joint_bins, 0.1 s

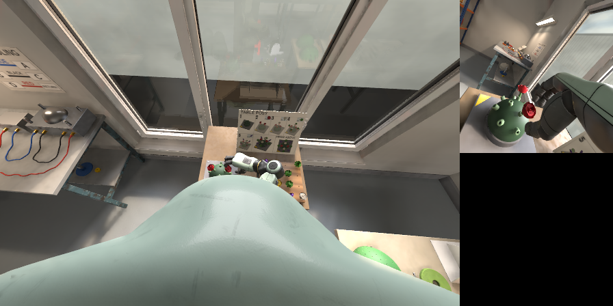R joints 32 -3 102 62 -100 -84, 452 11 141, 15 39 -91, 41 81 42, 51, tips 19 21 149, 30 91 150, 8 90 150, -13 51 71. Torso joints 764. Base. Camera 96 4 943, 49 3 -87, 6 -100 0

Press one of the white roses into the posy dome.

138 127 132 125 125 132 120 128 128 128 128 127 128 129 127 128 128 127 130 128 128 128 128
